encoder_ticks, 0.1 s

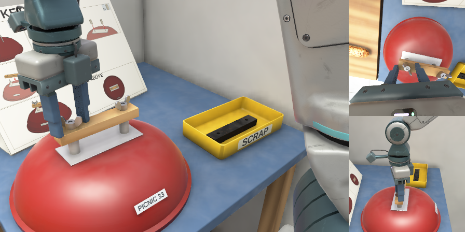R joints -29 14 -26 116 8 52 163, 474 47 148, 0 0 -100, 27 -96 0, 45. Torso joints 451. Base. Camera 51 234 408, 62 -61 -49, -70 -72 2
1719,2210,1755,3369,2138,2634,3907,45,451,0,0,2048

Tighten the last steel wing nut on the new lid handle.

1720,2212,1754,3369,2140,2634,3907,46,451,0,0,2048
